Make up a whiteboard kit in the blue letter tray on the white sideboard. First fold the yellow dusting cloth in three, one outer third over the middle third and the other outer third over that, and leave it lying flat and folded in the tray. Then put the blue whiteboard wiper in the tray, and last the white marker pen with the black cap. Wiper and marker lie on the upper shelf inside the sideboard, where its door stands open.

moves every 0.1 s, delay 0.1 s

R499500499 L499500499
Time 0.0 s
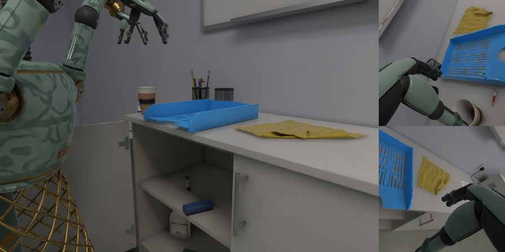C512 R469477415500600500600500504081t513490603i518589604m503590605e429462368 L442468495500600500400500496081t513510603i518411604m503411605e415455454

Rt506503501i500503499m500501500
Rt531522501i501508497m500508499
Rt549548489i503521488m500519496
Rt543570472i504527481m500530487
Rt510576460i504523481m500529483
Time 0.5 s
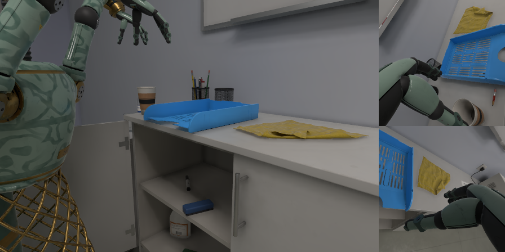C512 R469477415500600500600500504065t562531595i520608594m503609601e429462369 L442468495500600500400500496081t513510603i518411604m503411605e415455454

Rt487556468i502514486m500515489
Ri501505494m500509492
Rm500505495
Rt493504499i500500499
R508510497500497498500
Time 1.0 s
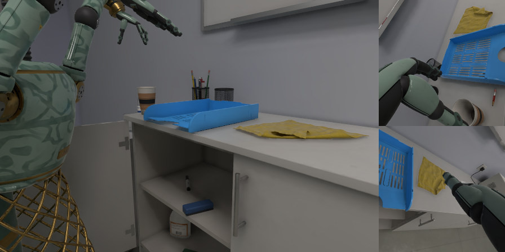C512 R469477415500600500600500504024t549586563i522618585m503629586e429462369 L442468495500600500400500496081t513510603i518411604m503411605e415455454

R523525495500493496500i500501499
R533534494499490496500i500501499
R536536494499489495500
R535536494499489494500i500501498
R534535494499489494500
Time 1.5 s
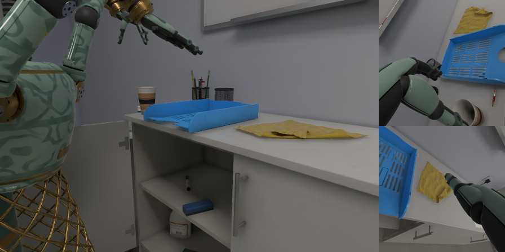C512 R486494413508600499597492521024t547587563i522618585m503629586e441468357 L442468495500600500400500496081t513510603i518411604m503411605e415455454

R534535495499490495500
R534535495500490495500i500501499
R535535494500489494500i501504496
R535535494499489494500
R534535494499490495500
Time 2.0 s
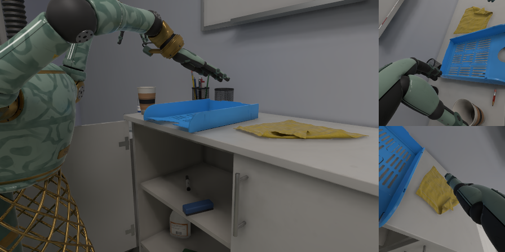C512 R506514410518598499590484541024t547587563i522619583m503629586e451480351 L442468495500600500400500496081t513510603i518411604m503411605e415455454

R534535494499490495500i500501499
R532535495499491495500
R528534496500492495500i500501499
R521533498500494496500
R515532500500497498500i500501499
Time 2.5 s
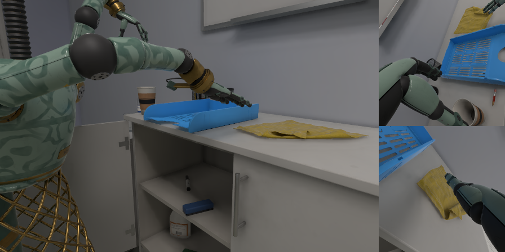C512 R523533408525597501580478555025t547587563i523620582m503629586e458494352 L442468495500600500400500496081t513510603i518411604m503411605e415455454

R510531502500499499500
R506530503
R503522502i500500499
R500509500
hold
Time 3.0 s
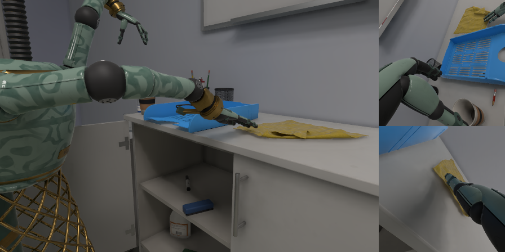C512 R527546409526597501580478556024t547587563i523619583m503629586e459502356 L442468495500600500400500496081t513510603i518411604m503411605e415455454

Ri500500499
Ri500500499
Ri500500499
Ri500500499
R497500498i500503496
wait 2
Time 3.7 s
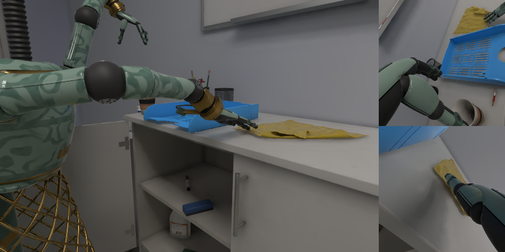C512 R527546409526597501580478556023t547587563i522617586m503629586e459502355 L442468495500600500400500496081t513510603i518411604m503411605e415455454

hold
R498501499
R498503499
R498505499
R498505499
R498505499
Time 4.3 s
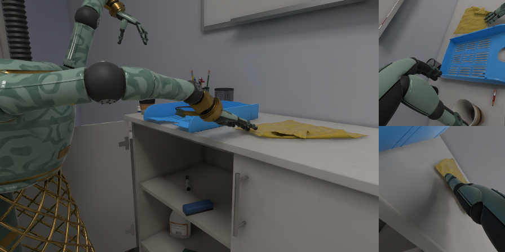C512 R527548409526597502580478556024t547587563i522618585m503629586e459503355 L442468495500600500400500496081t513510603i518411604m503411605e415455454

R499506499
R499506499
R498506499i501502497
R498506500i501500499
R499500499500500500500i501500499
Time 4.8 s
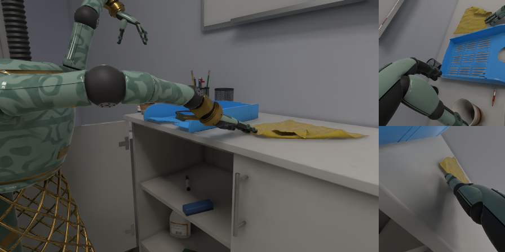C512 R527550409527596502580477556025t547587563i521621582m503629586e459504356 L442468495500600500400500496081t513510603i518411604m503411605e415455454

Ri502500498
Ri501500498
Ri501500497
Ri501500497
Ri501501496
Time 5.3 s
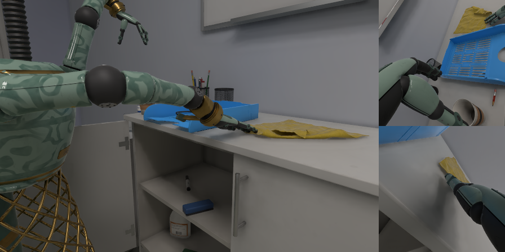C512 R527550409527596502580477556025t547587563i523620581m503629585e459504355 L442468495500600500400500496081t513510603i518411604m503411605e415455454

Ri500500499
R495499497499499500500i500500501
R490499495499498501500i499499503
R486500491499498501500
R482500487500497500500
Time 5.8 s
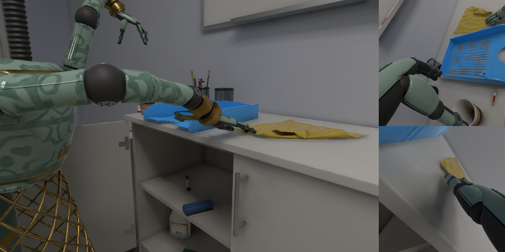C512 R525550408526597501579478558025t547587563i523621580m503629585e459502351 L442468495500600500400500496081t513510603i518411604m503411605e415455454

R479500485500496500500i500500501
R478501485500495500500
R478500485500495500500
R478500485500496501500
R478500485500496501500
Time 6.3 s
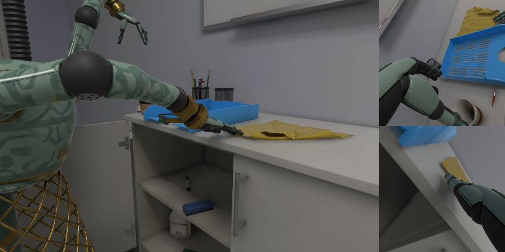C512 R514549401526596504574477564025t547587563i522621581m503629585e457498337 L442468495500600500400500496081t513510603i518411604m503411605e415455454

R478501486500495501500
R483501489
R492500494500499500500
hold
hold
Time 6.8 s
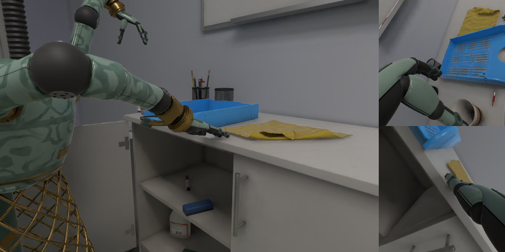C512 R506550395526597505570478568025t547587563i522621581m503629585e454497330 L442468495500600500400500496081t513510603i518411604m503411605e415455454

hold
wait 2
R499501499
R500501499
hold
hold
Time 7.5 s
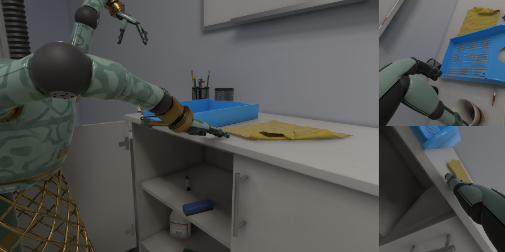C512 R507550395526597505570478568025t547587563i522621581m503629585e454497330 L442468495500600500400500496081t513510603i518411604m503411605e415455454

R504491504500502501500i500501499
R510483509500504502500e504494515
R516485513501505503500
R521493515501506503500i500500499
R522498515501506502500
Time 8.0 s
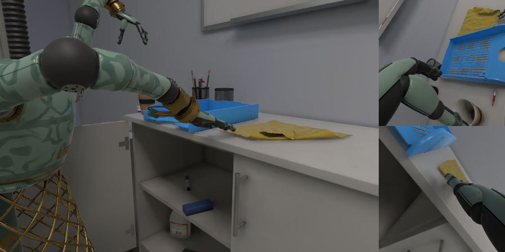C512 R512545400522597504575480563026t547587563i522622580m503629585e456495339 L442468495500600500400500496081t513510603i518411604m503411605e415455454

R520502512501505501500
R513508507
R506511503i500501499
R502510500
R499508499
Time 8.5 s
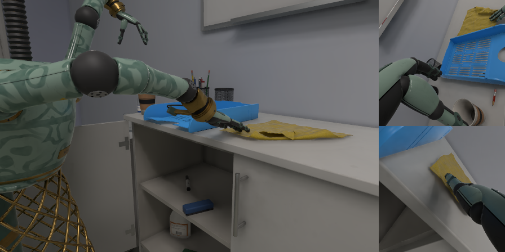C512 R520548405520598504579481558025t547587563i522620582m503629585e459499347 L442468495500600500400500496081t513510603i518411604m503411605e415455454

R497505498i500502498
R495502496m501499501
R491501493500498500500
R486501490500497501500i501500499m501498502
R484501487500496501500
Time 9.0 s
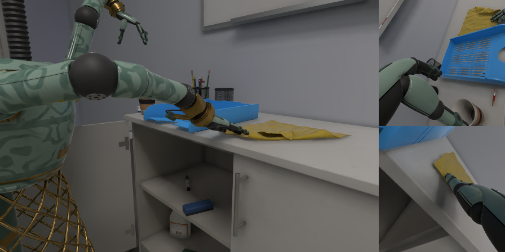C512 R518549403521598505578481560026t547587563i522622580m503630584e458499343 L442468495500600500400500496081t513510603i518411604m503411605e415455454

R483500486500496500500i501500499m501497503
R483501486499496500500i500501498
R484501487499496501500i500501497m500498503
R489501492i500501497
R495501497500499501500i500501497
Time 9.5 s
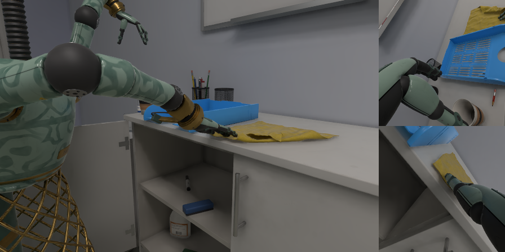C512 R510549397521598506573481565025t547587563i522621581m504630585e455497333 L442468495500600500400500496081t513510603i518411604m503411605e415455454

Ri501501496m500497503
Ri501502495
R499499500i500501497
R499490500i500499502m501496504
R500480500500502501500i499497505
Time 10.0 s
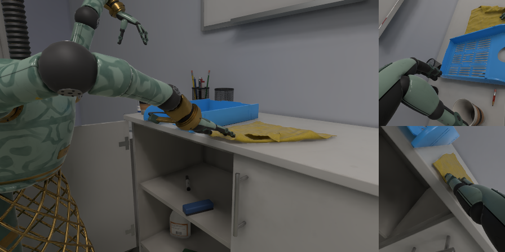C512 R510549396520598506573481566026t547587563i523622578m503629586e455496333 L442468495500600500400500496081t513510603i518411604m503411605e415455454

R502480500504506502500i500498503m501500500
R504486501507508504500m500502498
R507491501509510505500
R509493501510512505500
R509494501511512505500
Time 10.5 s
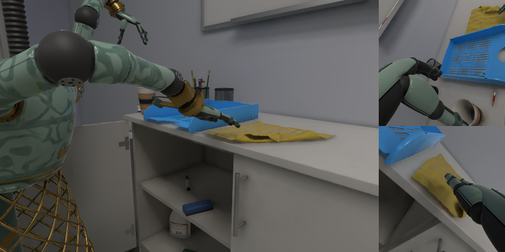C512 R512540397515598514583480552024t547587563i523620581m504628586e455493334 L442468495500600500400500496081t513510603i518411604m503411605e415455454

R508495501511512504500
R508495500511512504500
R509495500511512505500
R509496500511512505500
R510498499511512505500
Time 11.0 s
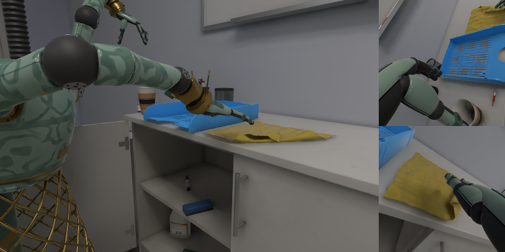C512 R518538399511594532594480527024t547587563i523620581m504628586e455495336 L442468495500600500400500496081t513510603i518411604m503411605e415455454

R511498499511512505500
R511499499510512504500e504509506
R511500499510512504500
R512500498511512505500
R512500498511512505500
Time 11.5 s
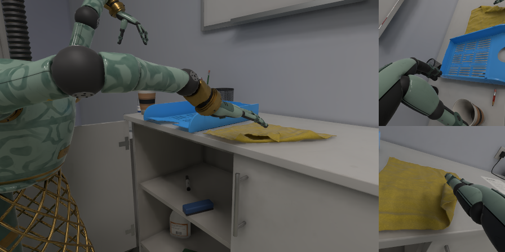C512 R525537399512587547599486502024t547587563i523620581m504628586e457498338 L442468495500600500400500496081t513510603i518411604m503411605e415455454

R511500499510512504500
R506500499506507503500
R501500499502502501500
hold
hold
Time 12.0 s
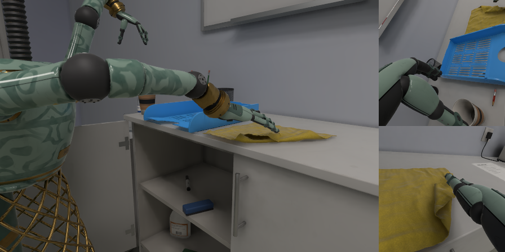C512 R529537399514582556599493487024t547587563i523620581m504628586e458500340 L442468495500600500400500496081t513510603i518411604m503411605e415455454

R502504508500500499500
R505509516
R504511514500501499500
R502510507
R500509500
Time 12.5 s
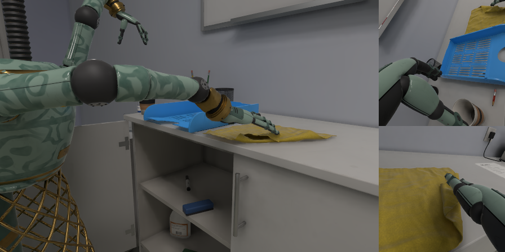C512 R531541405515582556599491486024t547587563i523620581m504628586e459503347 L442468495500600500400500496081t513510603i518411604m503411605e415455454

R498508494
R497506491
R496505491
R496505491
R496504489
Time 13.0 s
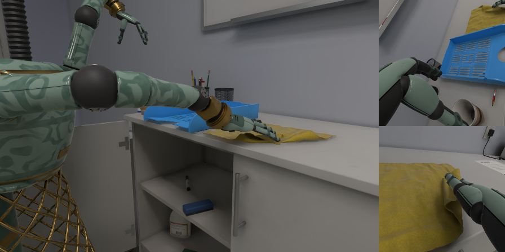C512 R531544402515582556599491486025t547587563i523620581m504628586e459504343 L442468495500600500400500496081t513510603i518411604m503411605e415455454

R495503487m499500500
R495501486
R495501485m497499501
R495501486500500500500
R497500492m496499502
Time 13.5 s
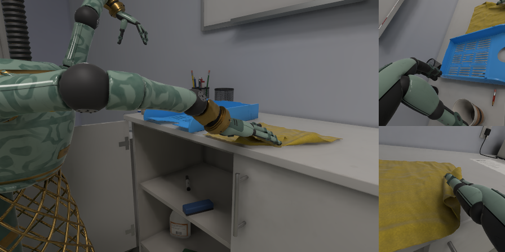C512 R529545395516582556599490486025t547587563i523620581m506630584e457503336 L442468495500600500400500496081t513510603i518411604m503411605e415455454

R498500497
Rm497498503
hold
hold
Rm497497502 Li499500500m500506500
Li498500500m500528495
